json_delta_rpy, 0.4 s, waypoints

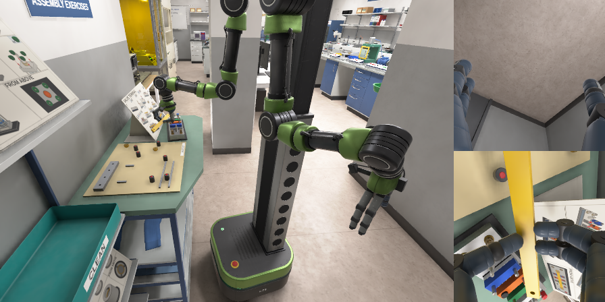R 457 -387 136, 41 -18 -89, 81 -37 45, 11, tips 0 -15 128, 12 13 130, -12 13 130. L -59 576 209, -4 6 -100, -95 -33 2, 126, tips 0 75 145, 12 -74 147, -12 -74 147. Base. Camera 447 871 649, -26 -82 -51, -96 29 2

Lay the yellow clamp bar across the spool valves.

{"right": {"position": {"x": -21.2, "y": -35.4, "z": 0.0}, "rotation": {"roll": 11.3, "pitch": 1.4, "yaw": -31.3}, "grip": 0.00, "thumb": {"thumb_x": 0.0, "thumb_y": 15.9, "thumb_z": -10.3}, "index": {"index_x": 0.0, "index_y": -10.9, "index_z": -6.0}, "middle": {"middle_x": 0.0, "middle_y": -13.1, "middle_z": -7.1}}, "left": {"position": {"x": -0.2, "y": 0.4, "z": -0.1}, "rotation": {"roll": -0.2, "pitch": 0.2, "yaw": 0.0}}, "base": {"forward": 0.3, "left": 0.4, "turn_left": 0.0}}
